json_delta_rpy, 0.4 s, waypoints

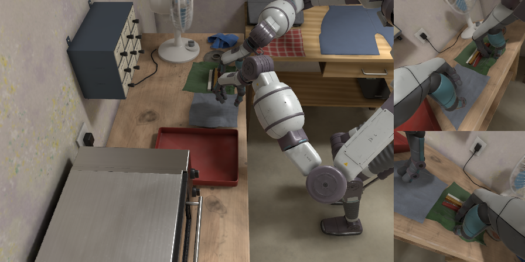R 662 -177 842, 3 -1 -100, 100 -8 3, 14, tips 21 37 154, 30 71 155, 6 72 154. L 660 19 886, 0 0 -100, -86 50 1, 38, tips 21 -29 154, 30 -87 155, 6 -86 154. Base. Camera 677 1075 1855, 8 -67 -74, -100 -7 -4

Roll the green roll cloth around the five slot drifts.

{"right": {"position": {"x": 1.6, "y": 0.2, "z": -3.3}, "rotation": {"roll": 0.0, "pitch": -0.1, "yaw": 0.0}, "grip": 0.00, "thumb": {"thumb_x": -0.1, "thumb_y": 8.9, "thumb_z": -0.3}, "index": {"index_x": 0.0, "index_y": -9.9, "index_z": -0.8}, "middle": {"middle_x": 0.0, "middle_y": -8.1, "middle_z": 0.1}}, "left": {"position": {"x": 0.5, "y": -0.1, "z": -0.4}, "thumb": {"thumb_x": 0.0, "thumb_y": -0.1, "thumb_z": 0.0}, "index": {"index_x": 0.0, "index_y": 0.1, "index_z": 0.0}, "middle": {"middle_x": 0.0, "middle_y": -0.4, "middle_z": -0.3}}, "base": {"forward": 0.1, "left": 0.0, "turn_left": 0.0}}
